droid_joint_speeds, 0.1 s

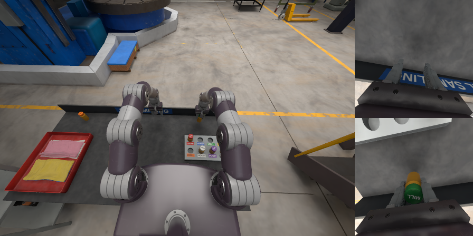R joints -4 61 19 59 0 41 3, 569 -151 104, 1 0 -100, -2 100 0, 38. L joints -1 58 15 66 0 41 2, 562 184 128, 0 0 -100, -3 100 0, 54. Torso joints 814. Base. Camera 17 4 879, 57 3 -82, 5 -100 0

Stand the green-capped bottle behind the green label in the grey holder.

[0.11, -0.55, 0.35, 0.62, 0.00, -0.42, -0.11, 0.65, 0.00, 0.00, 0.00, 0.00, 0.00, 0.00, 0.00, 0.43, 0.000, 0.000, 0.000, 0.00]
